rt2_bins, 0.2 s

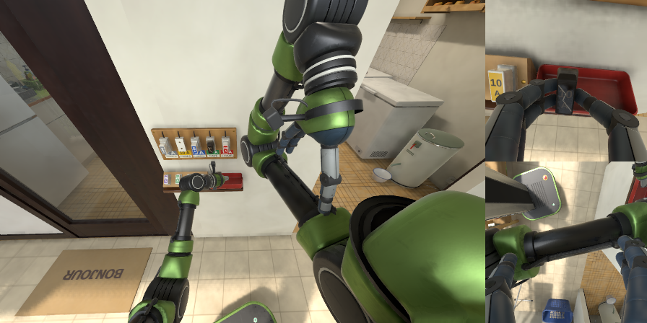R 259 -224 1312, 2 1 -100, 98 -19 1, 126, tips 0 -75 146, 12 74 147, -12 74 147. L 681 -155 904, 68 -28 -67, -39 -92 0, 15, tips 0 16 144, 12 -16 147, -12 -16 147. Base. Camera 111 -36 1530, 68 -31 -67, -41 -91 0

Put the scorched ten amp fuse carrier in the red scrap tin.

0 128 128 128 128 128 128 0 128 128 128 128 128 128 128 128 128 135 122 112 129 131 126 253 128 128 128 128 128 128 128 128 128 128 128 128
